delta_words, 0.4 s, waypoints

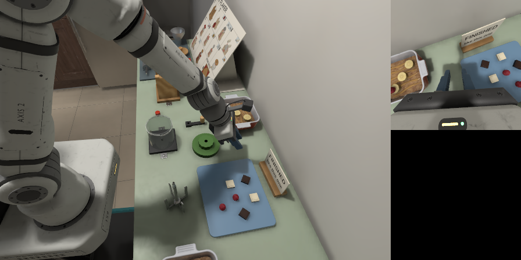R 131 543 401, 51 86 -4, -9 1 -100, 27. Camera 626, -1 77 64, 100 1 0

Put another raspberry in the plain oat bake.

R left 20 down 24 near 158 cw 13 tipleft 1
